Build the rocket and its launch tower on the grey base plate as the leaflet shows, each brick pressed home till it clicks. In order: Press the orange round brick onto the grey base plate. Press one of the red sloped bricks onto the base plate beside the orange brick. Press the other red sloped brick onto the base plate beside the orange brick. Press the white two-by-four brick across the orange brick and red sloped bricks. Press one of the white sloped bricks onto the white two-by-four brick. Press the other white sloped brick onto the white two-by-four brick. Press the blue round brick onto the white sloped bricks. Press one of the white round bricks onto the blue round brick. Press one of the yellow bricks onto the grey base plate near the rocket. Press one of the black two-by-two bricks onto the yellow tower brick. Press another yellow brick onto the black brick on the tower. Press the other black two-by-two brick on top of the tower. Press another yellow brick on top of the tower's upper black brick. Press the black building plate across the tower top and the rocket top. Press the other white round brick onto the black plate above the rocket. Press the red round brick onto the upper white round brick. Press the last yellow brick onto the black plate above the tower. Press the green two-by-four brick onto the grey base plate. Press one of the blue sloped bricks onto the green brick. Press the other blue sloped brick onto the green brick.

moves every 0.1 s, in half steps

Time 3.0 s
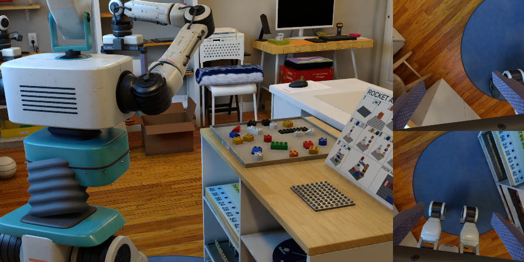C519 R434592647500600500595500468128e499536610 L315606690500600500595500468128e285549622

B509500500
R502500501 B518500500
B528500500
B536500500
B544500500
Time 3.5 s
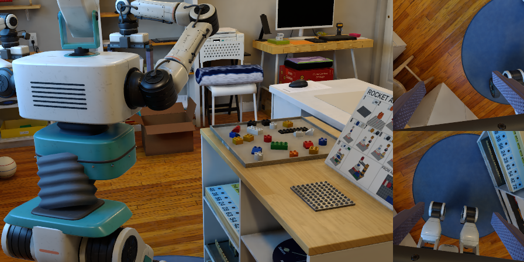C519 R439592660500600500595500468128e502536620 L320606703500600500595500468128e289549633

B551500500
B557500500
B561500500
B565500500
B567500500
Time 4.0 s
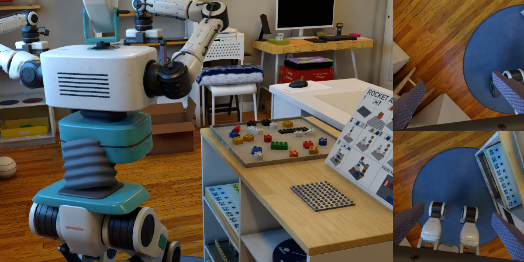C519 R448592688500600500595500468128e513536650 L329606731500600500595500468128e299549663

B569500500
B569500500
B568500500
B565500500
B562500500
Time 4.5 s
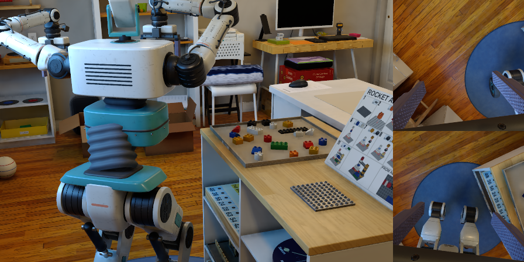C519 R462592727500600500595500468128e524536686 L342606770500600500595500468128e311549698

B557500500
B552500500
B545500500
B537500500
B529500500
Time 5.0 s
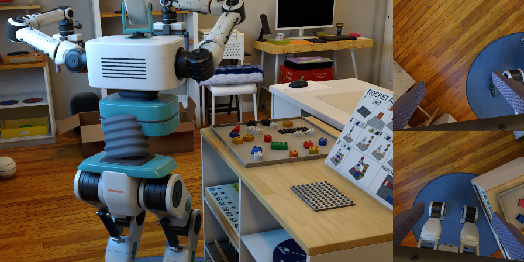C519 R470592751500600500595500468128e533536711 L350606794500600500595500468128e320549724

B521500500
B512500500
B504500498
B500500489
B499500476
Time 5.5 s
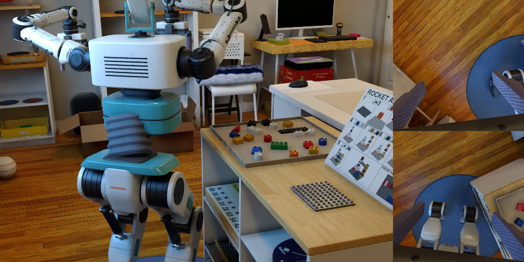C519 R472592754500600500594500467128e536536716 L353606799500600500594500467128e322549731

L503500502 B500500461
R503500500 B500500449
B500500439
B500500432
L503500500 B501500428
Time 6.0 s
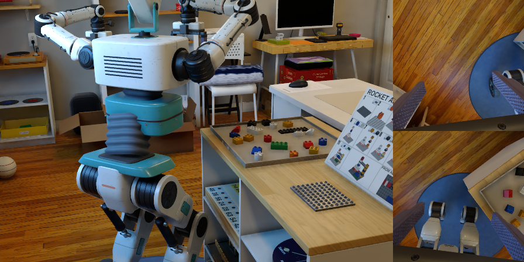C519 R491592745500600500584500446128e544536695 L386606815500600500585500447128e338548753

B501500428
B500500431
B500500437
B500500445
L499500502 B500500456
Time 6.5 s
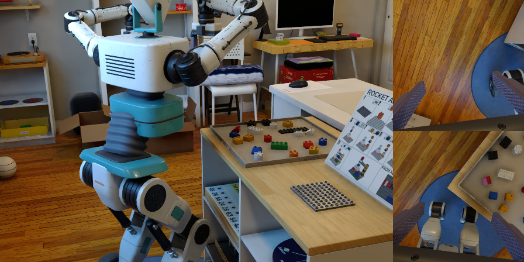C519 R509592730500600500569500428128e548536669 L423606824500600500569500428128e363548776

B500500469
L497500500 B500500484
R499500502 L494500501
hold
L500500500
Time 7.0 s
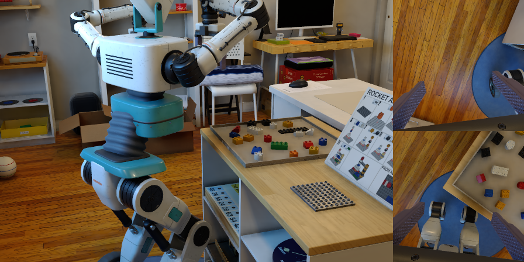C519 R511592728500600500566500425128e547536663 L429606824500600500566500425128e369549780

hold
hold
hold
R509506489500504500460
R518516476500510500460
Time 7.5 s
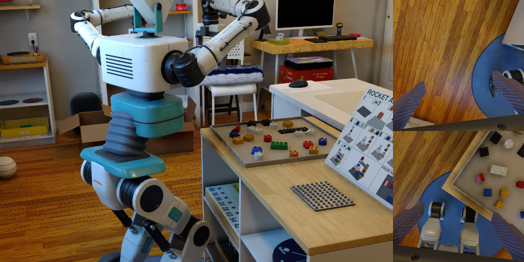C519 R512593726500600500564500424128e548536662 L429606824500600500566500425128e369549780

R534526458500520500460
R547536445500530500500
R560546428500540500460
R569552417499550502462e538522401
R571554411499558502500
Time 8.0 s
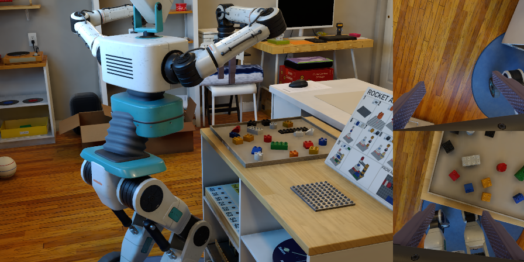C519 R528605708499600501533501405081e558541642 L429606824500600500566500425128e369549780

R571556411498564499500
R572558412498568499500
R574556410498570499500
R574554410497570500500e497542392
R574556410499572502500e486544396
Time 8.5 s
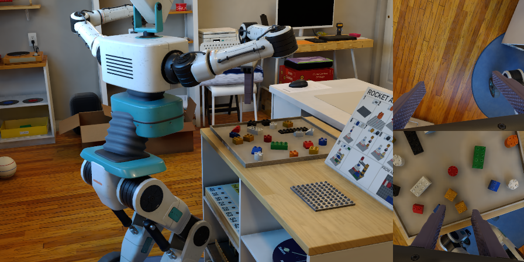C519 R548620684499600500468500405050e562552612 L429606824500600500566500425128e369549780

R572556412498572499500
R572556412498570499500
R574556410498568499500
R574556410498564499500
R572556412498560499500
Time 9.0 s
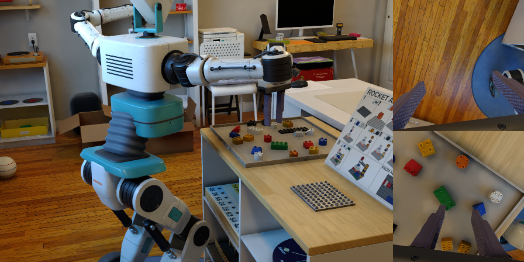C519 R568636659499600501417500444050e554567587 L429606824500600500566500425128e369549780

R573552415498554499500
R564546423498544499500
R553540437498534499500
R538528456500522497500
R525518471500514497500
